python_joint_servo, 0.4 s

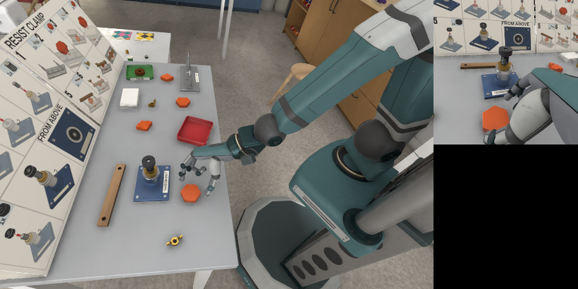R joints -62 11 136 -16 49, 259 454 46, -24 51 -82, 91 42 -1, 41, tips 15 8 125, 15 85 126, 6 44 74. Torso joints 480. Base. Camera 26 618 539, 48 -45 -75, -58 -81 11
arm.servo_j([-1.086, 0.198, 2.378, -0.285, 0.860])
arm.gripper.move(0.041)
arm.move_thumb(0.015, 0.008, 0.125)
arm.move_index(0.015, 0.085, 0.126)
arm.move_middle(0.006, 0.044, 0.074)
torso.move(0.480)
base.move(0.000, 0.000, 0.000)

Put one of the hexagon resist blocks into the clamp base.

arm.servo_j([-1.090, 0.214, 2.379, -0.309, 0.867])
base.move(0.000, 0.000, 0.001)
